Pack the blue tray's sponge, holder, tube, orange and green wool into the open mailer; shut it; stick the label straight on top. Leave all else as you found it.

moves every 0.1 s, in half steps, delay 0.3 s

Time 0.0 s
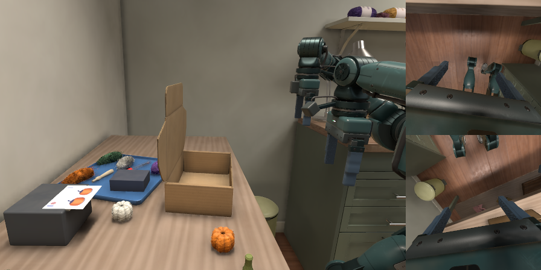C515 R582537438500600500483500401110e626494496 L578554375500600499517501599110e600511304

hold
R500498500 L500498500
R500490500e500490500 L500490500e500490500
R500478500e500478500 L500478500e500478500
R500468500e500468500 L500468500e500468500
R500462500e500462500 L500462500e500462500
R500454500e502458499 L500454500e500458500
R500452500e500458497 L500450500e501458502
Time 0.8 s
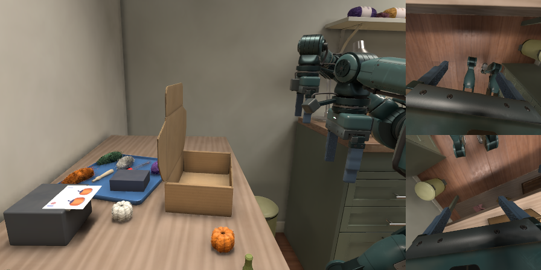C515 R582533438500600500483500401110e626490496 L578551375500600499517501599110e600507304

R500456500e500460500 L500456500e500460500
R500458500e500460500 L500458500e500460500
R500462500e500460500 L500462500e500460500
R500462500e500460500 L500462500e500460500
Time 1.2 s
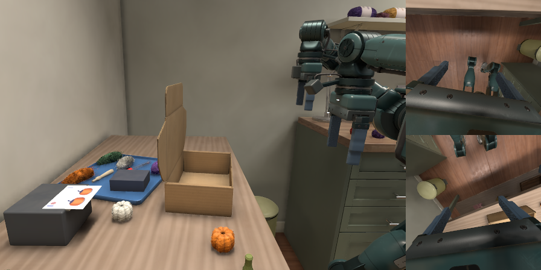C515 R582523438500600500483500401110e627481496 L578540375500600499517501599110e600497305

R500460500e500460500 L500460500e500460500
R500460500e500460500 L500462500e500460500
R500460500e500460500 L500460500e500460500
R500462500e500460500 L500462500e500460500
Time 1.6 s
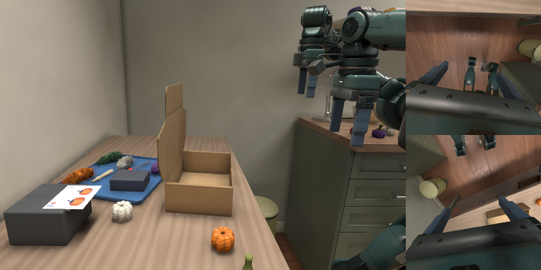C515 R582514438500600500483500401110e627472496 L578531375500600499517501599110e600488305

R500460500e500460500 L500460500e500460500
R500460500e500460500 L500460500e500460500
R500462500e500462500 L500462500e500462500
R500464500e500462500 L500464500e500462500
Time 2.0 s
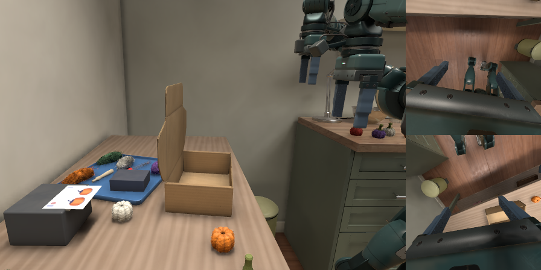C515 R582505438500600500483500401110e627463496 L578523375500600499517501599110e600479305

R500462500e500462500 L500462500e500462500
R500464500e498462501 L500462500e500462500
R500462500e500460500 L500460500e500460500
R500460500e500460500 L500460500e500460500
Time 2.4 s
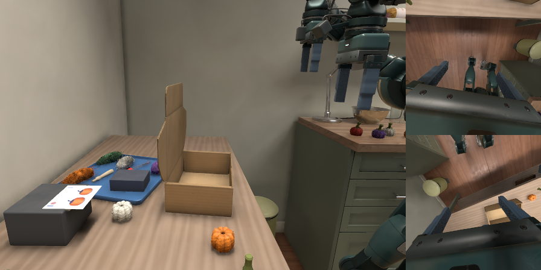C515 R582496438500600500483500401110e627454496 L578514375500600499517501599110e600471305

R500460500e500462500 L500462500e500462500
R500464500e498462501 L500466500e500464500
R500472500e498464501 L500472500e499464498
R500482500e500472503 L500482500e499474498
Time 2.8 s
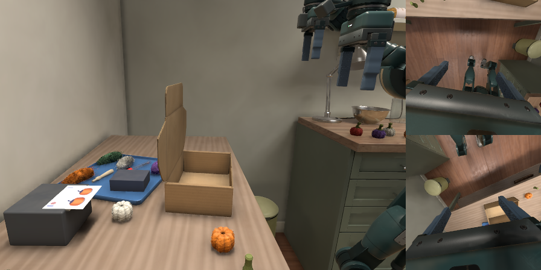C515 R582487438500600500483500401110e627445496 L578505375500600499517501599110e600462305

R500492500 L500492500
hold
hold
hold
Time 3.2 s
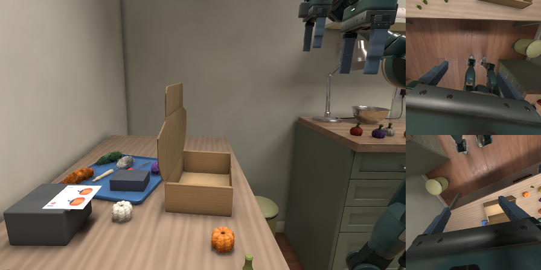C515 R582482438500600500483500401110e626439496 L578500375500600499517501599110e600456304

hold
hold
B504498504
B512494513
B522489523
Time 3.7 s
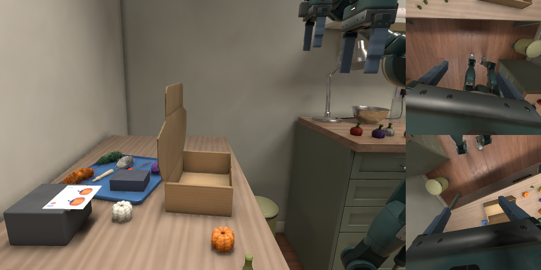C515 R582482438500600500483500401110e627440496 L578500375500600499517501599110e600457304

B532485533
B541481541
B548478548
B553476554
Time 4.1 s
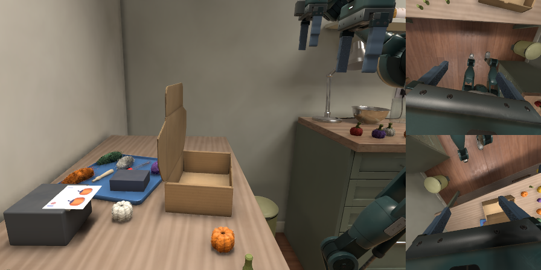C515 R574482437500600500488500401110e612440498 L573500374500600499512501599110e599457305

B557475559
B559475561
B560474561
B558475559
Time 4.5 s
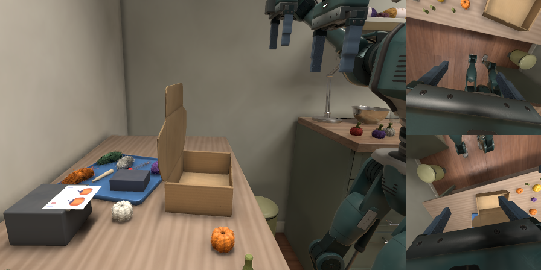C515 R550482434500600500504500400110e576440500 L559500371500600499497501600110e594457307

B554476556
B548478550
B542481543
B535484535
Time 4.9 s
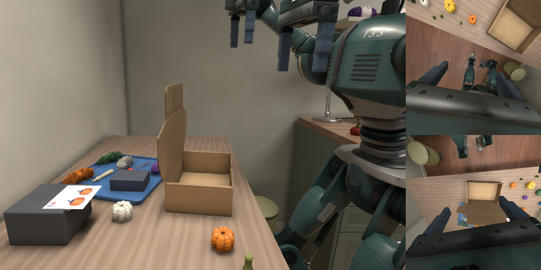C515 R521482424500600500523500403110e536440494 L541500364500600499478501598110e589457308

B525488526
B515493517
B506497507
hold
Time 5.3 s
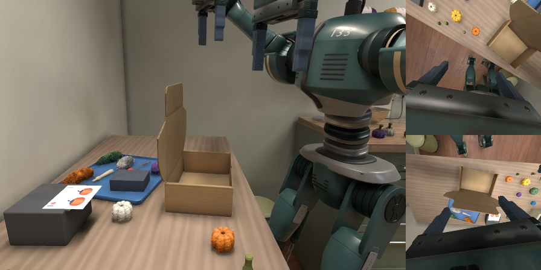C515 R503482414500600500535500406110e512440487 L531500358500600499466501594110e586457308

hold
hold
hold
R491506509500510500460 L502516493500504500460
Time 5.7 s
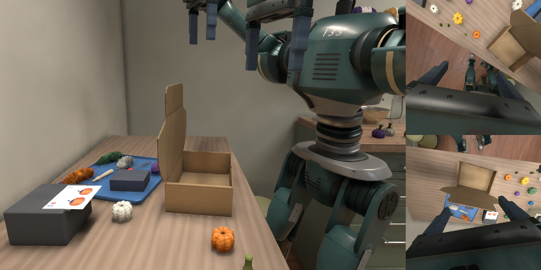C515 R501482412500600500537500407110e509440486 L530500357500600499464501593110e585457308

R481514521500520500460 L504534485500508500460
R464522536500534500460 L506558474500512500460
R453530547500548500460 L509578464500516500460
R445536557500558500460 L512592459500518500460e531546475
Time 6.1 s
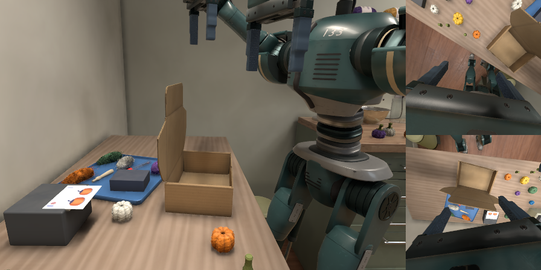C515 R500483414500600500531500405103e509440488 L530502356500600499466501594105e586459306

R443540561500562500460 L514594458500520500460e537544476
R442544560500562500460e502514543 L512592459500520500460e533546481
R444548556500560500500 L512586462500518500466e528542484
R449556549501562502500 L508564470500514500500
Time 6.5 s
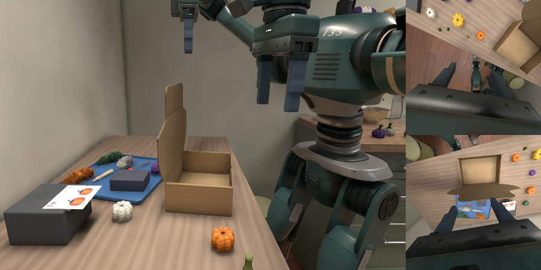C515 R489490425500600500494500400067e508444498 L532520348500600500478501598069e593469301

R453566544501562502500 L506540481501510502500
R455570540500562500500 L501520492
R457572536500562500500
R457574536500560500500
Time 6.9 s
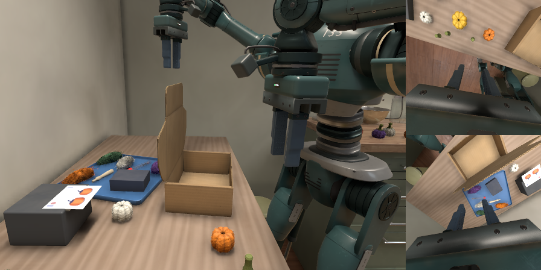C515 R477502436500600500448500415032e508449505 L535536340500600500491500600033e598476298

R457576536501562502500 L500498500
R457576536501562502500e485542513
R460576534500562500500e481556514
R462578523500562500500
